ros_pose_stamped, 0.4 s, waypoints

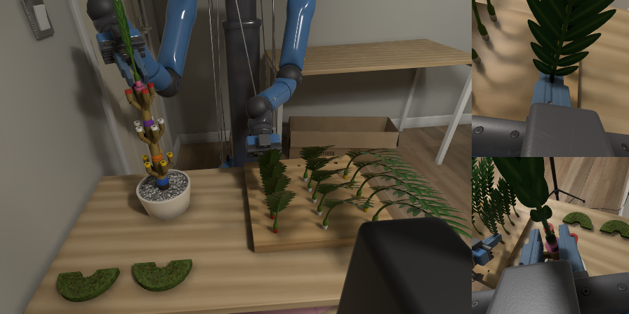R 617 -327 1079, 75 36 -56, 43 -90 0, 22. L 660 -39 788, 82 -4 -57, -5 -100 -1, 4. Base. Camera 1266 -165 1264, -84 6 -55, 11 99 -6
right_pose: {position: {x: 0.6169, y: -0.3268, z: 1.0793}, orientation: {x: -0.860, y: -0.196, z: -0.459, w: 0.104}}
right_gripper: {position: 0.0225}
left_pose: {position: {x: 0.6604, y: -0.0386, z: 0.7878}, orientation: {x: 0.885, y: -0.023, z: 0.465, w: 0.009}}
left_gripper: {position: 0.0041}
base: {forward: 0.0000, left: 0.0000, turn_left: 0.000}

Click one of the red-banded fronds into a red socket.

right_pose: {position: {x: 0.5938, y: -0.3338, z: 1.0939}, orientation: {x: -0.859, y: -0.204, z: -0.458, w: 0.108}}
left_pose: {position: {x: 0.6583, y: -0.0378, z: 0.8206}, orientation: {x: 0.881, y: -0.022, z: 0.472, w: 0.011}}
left_gripper: {position: 0.0000}
base: {forward: -0.0001, left: 0.0001, turn_left: 0.000}
